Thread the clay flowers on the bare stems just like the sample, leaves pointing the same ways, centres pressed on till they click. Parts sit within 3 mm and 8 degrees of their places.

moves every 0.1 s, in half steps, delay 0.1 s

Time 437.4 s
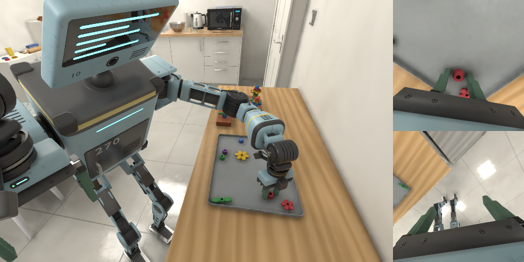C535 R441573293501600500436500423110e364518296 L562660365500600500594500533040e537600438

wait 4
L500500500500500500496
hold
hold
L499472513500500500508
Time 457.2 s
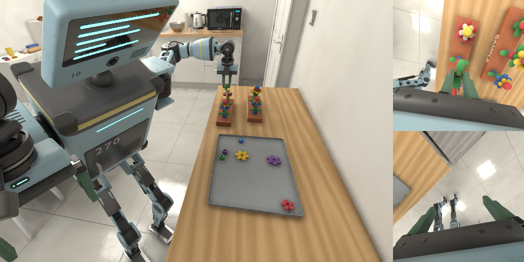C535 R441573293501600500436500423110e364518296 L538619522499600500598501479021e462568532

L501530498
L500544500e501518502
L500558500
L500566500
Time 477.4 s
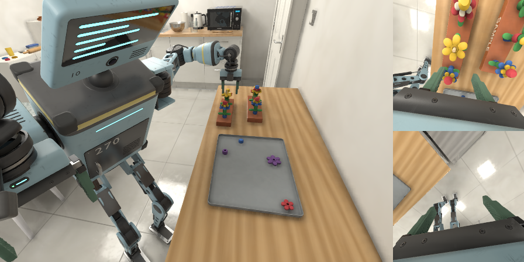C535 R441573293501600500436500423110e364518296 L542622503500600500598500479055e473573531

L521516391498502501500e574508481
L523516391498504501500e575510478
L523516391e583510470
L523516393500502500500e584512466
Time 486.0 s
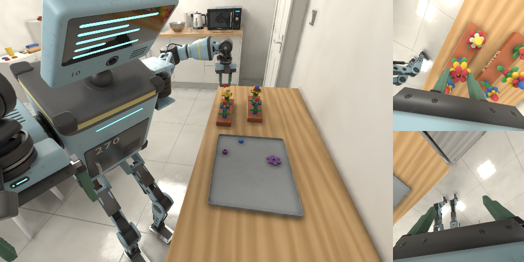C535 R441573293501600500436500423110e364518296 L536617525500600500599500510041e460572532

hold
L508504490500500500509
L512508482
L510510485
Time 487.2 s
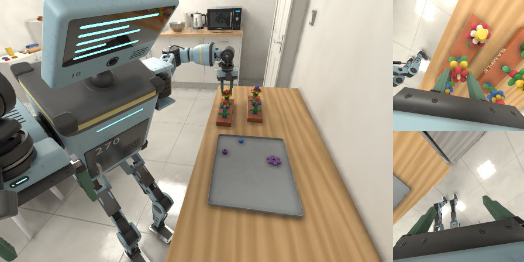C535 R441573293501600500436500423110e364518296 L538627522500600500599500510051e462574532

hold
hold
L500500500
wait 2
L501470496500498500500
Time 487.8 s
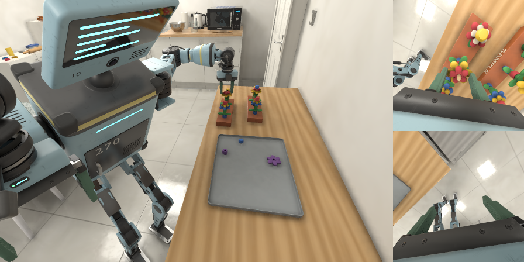C535 R441573293501600500436500423110e364519296 L538627522500600500599500510051e462574532

L502444485500496500489
L506448453500492500500
L512474420500490500500e532500498
L516504405501492502500
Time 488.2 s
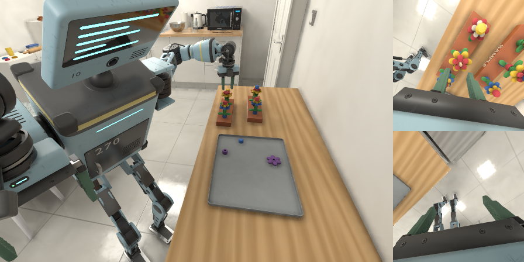C535 R441573293501600500436500423110e364518296 L539617512500600500599500515040e465572532

L518526402500492500500
L515538401500492500500
L515538401500492500500
L516538403500494500500e560508486
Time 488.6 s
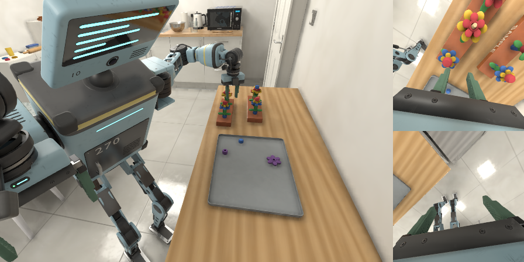C535 R441573293501600500436500423110e364518296 L543624491500600501598500521040e476572530

L514538403498494501500e567514480
L515536401498492501500e571516477
L516536403500492500500
L516538403500494500500
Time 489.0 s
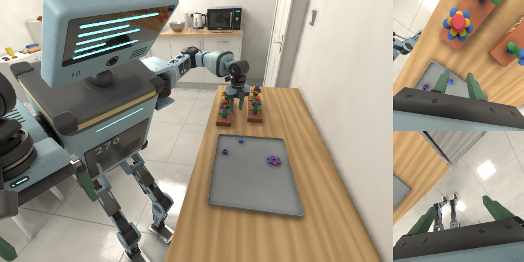C535 R441573293501600500436500423110e364518296 L546633468500600501596500527040e492575525

L514542405500494500500
L513550410498492501500
L513558422498492501500
L509558448499494498500
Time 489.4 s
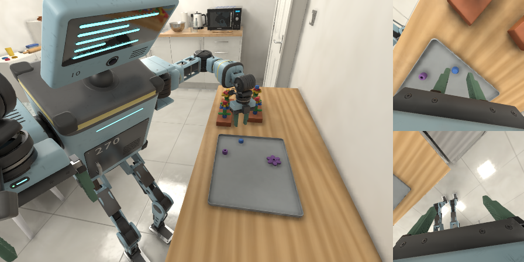C535 R441573293501600500436500423110e364518296 L549643451499600500595501531040e508578515

L506550474499494498500
L499530490
hold
L500500500
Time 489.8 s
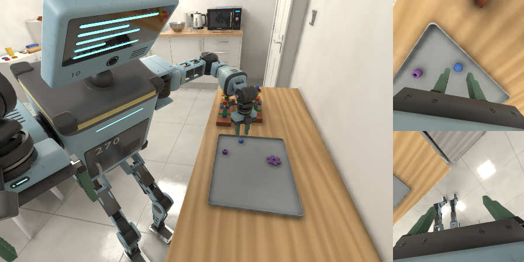C535 R441573293501600500436500423110e364518296 L549650448500600500594500534040e511579513

hold
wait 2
L500528500
L498556501
L498554501
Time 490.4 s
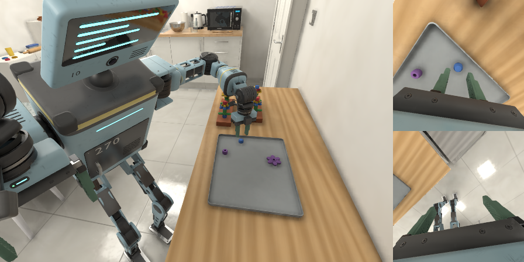C535 R441573293501600500436500423110e364518296 L549654448500600500594500533040e512580512

L500532500
hold
L500504500
hold
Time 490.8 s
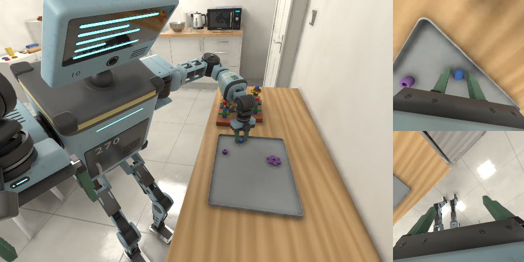C535 R441573293501600500436500423110e364518296 L549660448500600500594500533040e513580511

L500500500500500500483
hold
hold
hold
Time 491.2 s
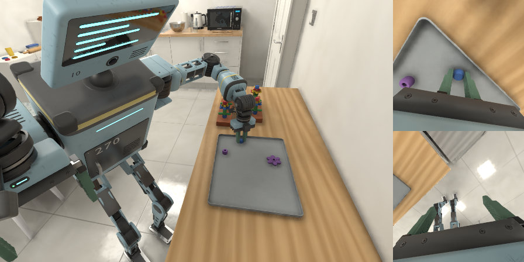C535 R441573293501600500436500423110e364518296 L549660448500600500594500533025e513580511

L500500500500500500496
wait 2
L501466502500500500508
L499430504
L496408518500502500500
L493406537e463488531
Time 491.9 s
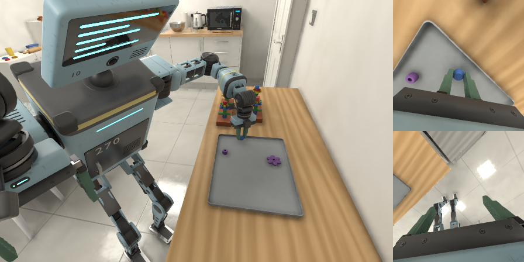C535 R441573293501600500436500423110e364518296 L549648449500600500594500533026e509578514

L489416561e443490542
L484430581
L482446596
L481460602
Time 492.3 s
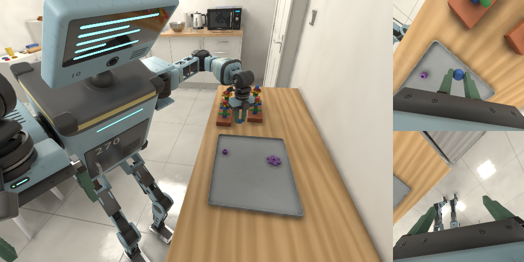C535 R441573293501600500436500423110e364518296 L546633462500600500595500533026e495575523

L482464604500502500500
L481466602e419496530
L482466604
L480466605502500501500
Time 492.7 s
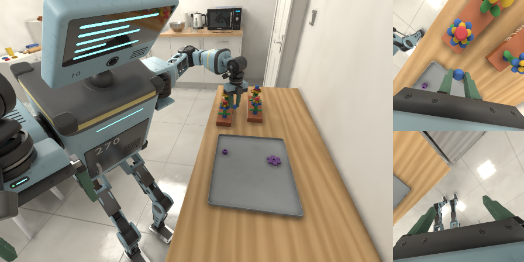C535 R441573293501600500436500423110e364518296 L543625485500600499595500532026e477573530

L480466605
L482464604e442498509
L482468604500502500500e452504506
L481472600
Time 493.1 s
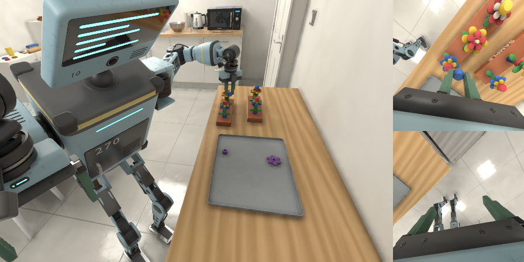C535 R441573293501600500436500423110e364518296 L538618507500600500595500532026e465573532

L485488585
L490504556
L495506528
hold
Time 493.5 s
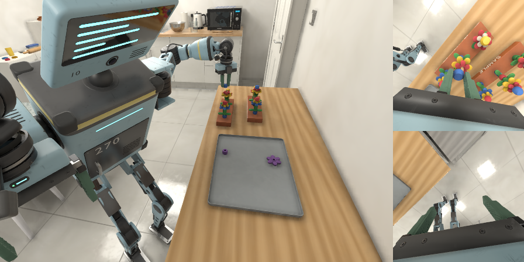C535 R441573293501600500436500423110e364518296 L536616523500600499595500531026e460572532

hold
hold
hold
L509504496500500500509
L517508493
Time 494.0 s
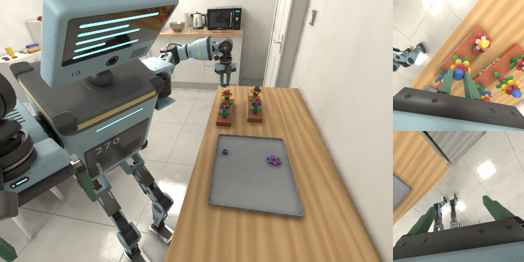C535 R441573293501600500436500423110e364518296 L536616523500600500595500531026e460572532

L515512494
L510512497
L504518499
L500524500e498512501
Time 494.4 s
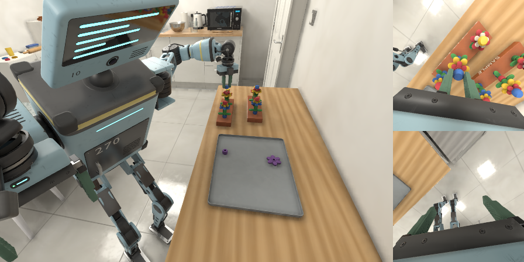C535 R441573293501600500436500423110e364518296 L538619522500600500595500531026e462572532

L500520500
L500514500
hold
L500502500
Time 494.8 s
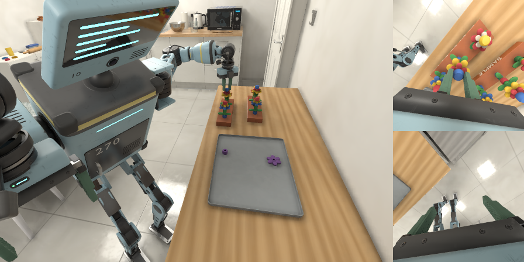C535 R441573293501600500436500423110e364518296 L538622522500600500595500531026e462573532

hold
hold
L500502500500500500490
L500506500
L500514500
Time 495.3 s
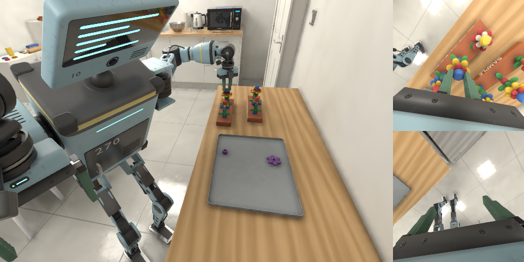C535 R441573293501600500436500423110e364518296 L538622522500600500595500531025e462573532

L500520500
L500520500
hold
L500514500
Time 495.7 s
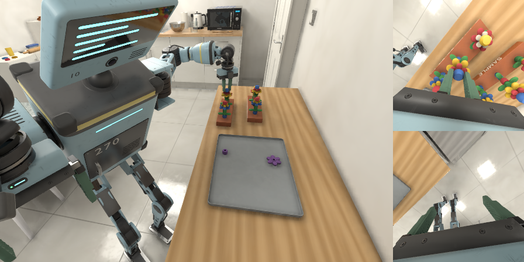C535 R440573293501600500436500423110e364518296 L538623522501600500595499531025e462573532

L500508500
hold
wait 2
L500502500500500500509
L500498500
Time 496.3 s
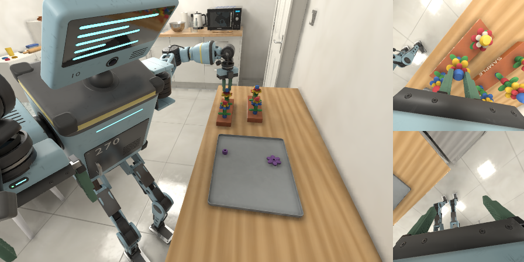C535 R441573293501600500436500423110e364519296 L538623522500600500595500531025e462573532

L500494500
L500492500
L500492500500500500509
hold
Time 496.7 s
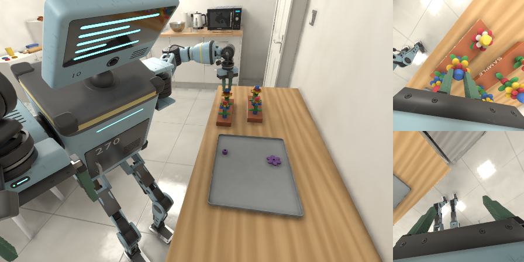C535 R441573293501600500436500423110e364518296 L538623522500600500595500531026e462573532

hold
hold
L500496500500500500512
hold
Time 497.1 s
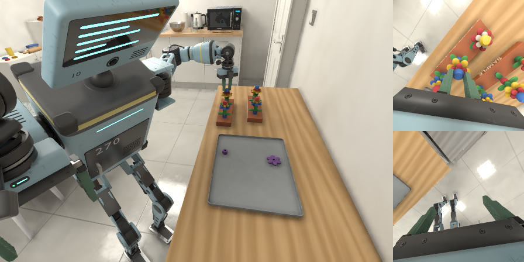C535 R441573293501600500436500423110e364518296 L538622522500600500595500531038e462573532

hold
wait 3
L500474500500500500508e500498500
L498446499e502494499
L493430487e501472498
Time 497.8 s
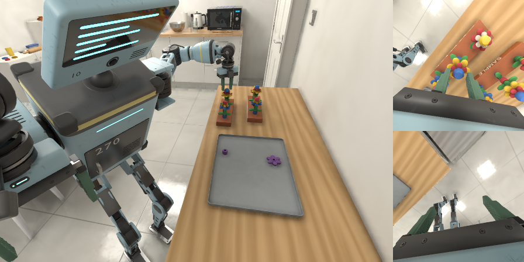C535 R441573293501600500436500423110e364518296 L538618522500600500595500531046e462572532

L486428471500500500535e497456495
L476442448
L469462436
L471478444
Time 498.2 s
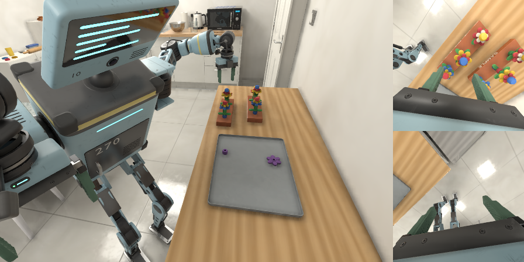C535 R441573293501600500436500423110e364518296 L534604512501600500595499531081e461565531

L479486458501500502500
L488494476
hold
hold
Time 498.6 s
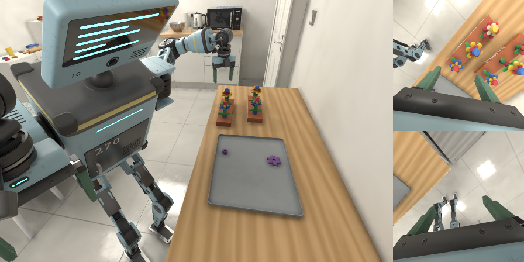C535 R441573293501600500436500423110e364518296 L530602506500600501595500531081e460564531

hold
hold
hold
hold
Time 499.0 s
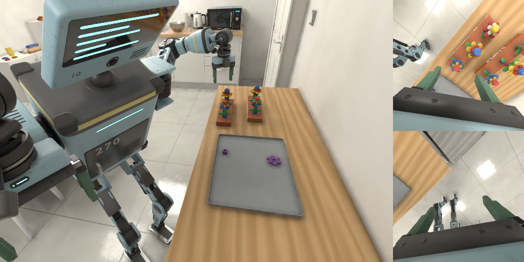C535 R441573293501600500436500423110e364518296 L531602506500600500595500531081e460564531

hold
hold
hold
hold
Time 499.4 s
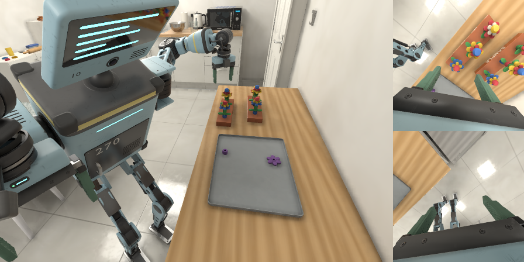C535 R441573293501600500436500423110e364518296 L531602506500600500595500531081e460564531

hold
hold
hold
hold
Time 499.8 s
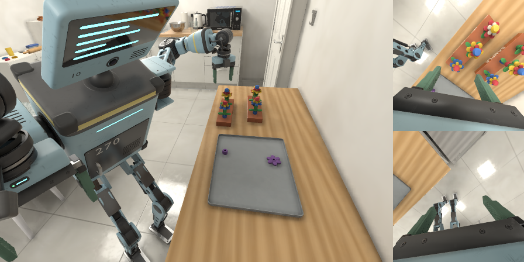C535 R441573293501600500436500423110e364518296 L531602506500600500595500531081e460564531

done
